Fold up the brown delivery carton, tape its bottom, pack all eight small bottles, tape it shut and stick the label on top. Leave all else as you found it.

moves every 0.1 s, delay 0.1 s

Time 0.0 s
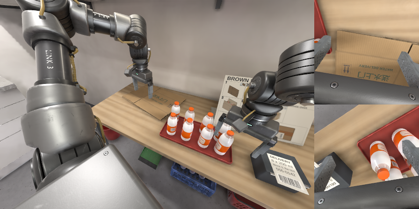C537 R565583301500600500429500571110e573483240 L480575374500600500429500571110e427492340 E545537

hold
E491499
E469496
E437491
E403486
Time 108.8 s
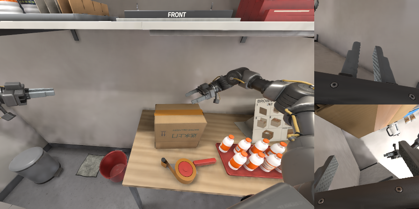C537 R546589378409540486506479403100e621551320 L382561354571527565432501573022e347559247 E483538

hold
hold
hold
hold
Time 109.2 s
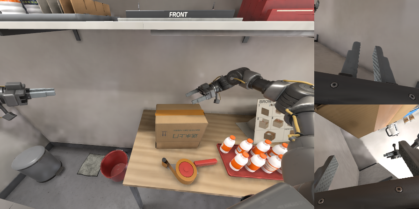C537 R546589378409539486506478403100e621551320 L382561354571528564433501574022e347559248 E483538

hold
R506494500499499498500 L512506501499500500497
R513488501498497497500 L526513503497501500493
R521483500496497499500 L543522505495501500500
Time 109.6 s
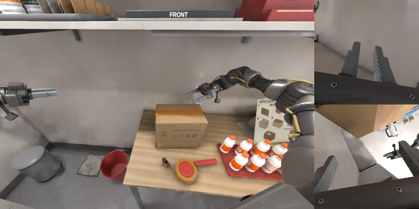C537 R548587378410541484507477403100e619548321 L387564354572529564433502574020e347561249 E483538

R526484499494499502500 L552527507494501500492
R533485497492501506500 L559530507494501500500
R537487496491503511500 L561530507494501500500
R537497493491506515500 L561531506493502501500
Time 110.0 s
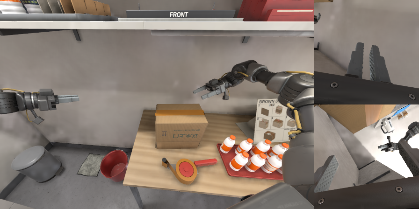C537 R563581377406529482508467406100e620543320 L412577357573535560434509575012e352569255 E483538

R533508491493508517500 L560531506492502501496
R528517489496509516500 L557531506492502501500e519512526
R524521488499509514500e520544478 L556531506493501501500e521511526
R518524487502508510500e513540481 L550528505493501502500
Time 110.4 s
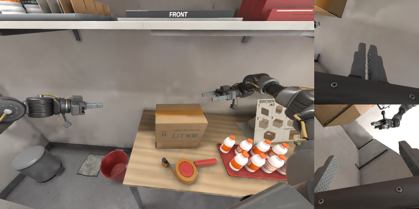C537 R572586373401510491505464407100e628559312 L432588359573541554436515575006e359574265 E483538

R512526486505507508500e509539483 L547527504493502502500
R507529485508506505500e508539481 L546527503493502502494
R501532485512505500500e510538476 L549529503493502502500
R496534485516503495500e511532471 L552530504492502503500
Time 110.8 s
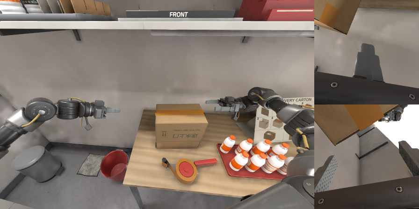C537 R575598367400504500498474403100e632574304 L452599361573548548437521575000e369578275 E483538

R493532486517502493500e513523472 L555532503490503504500
R493528487516501493500 L557534502489503505500
R493522490513501493500 L557535501488504506500
R494517493510500494500 L556534501488505508500
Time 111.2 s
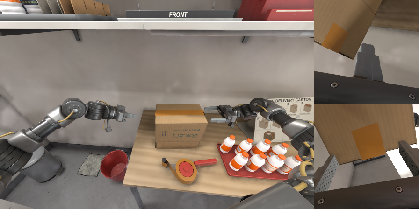C537 R573610363401514504495496400100e637582294 L474613362572559537439528574000e386580289 E483538

R496509497505500496500 L547526500489505509500
R498503499 L535518498491505509500
L518509498495503506500
L506502499
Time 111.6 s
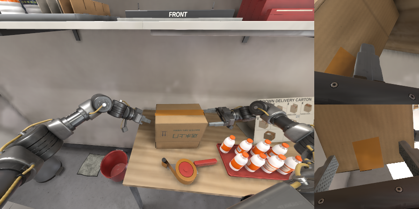C537 R571612362402517505495500400100e637582293 L489621361567570524441531575000e403576297 E483538

hold
hold
hold
L500500500
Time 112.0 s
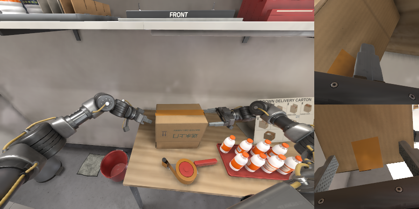C537 R571612362402517505495500400100e637582293 L489621361567571524441530575000e404576298 E483538

hold
R500500500 L498501500
R499501500 L497501500
L498501500
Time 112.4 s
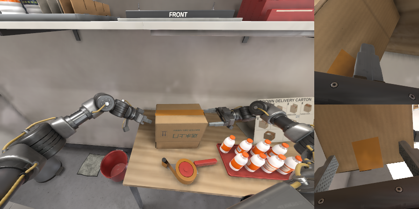C537 R571612362402517505495500400100e637582293 L489621362567571524441530575000e403576298 E483538

hold
hold
R501521500500499500500 L501511500
R500539501500498500500 L502520500
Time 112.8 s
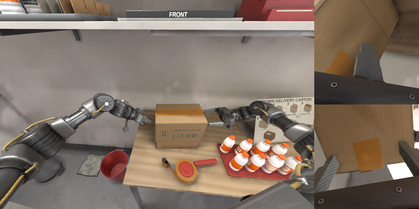C537 R572615362402517505495500400100e636583294 L489622362567570524441530575000e403577298 E483538

R493536501 L509519500
R485519501 L515508501
R481507499 L519500500
R484501498 L517498498
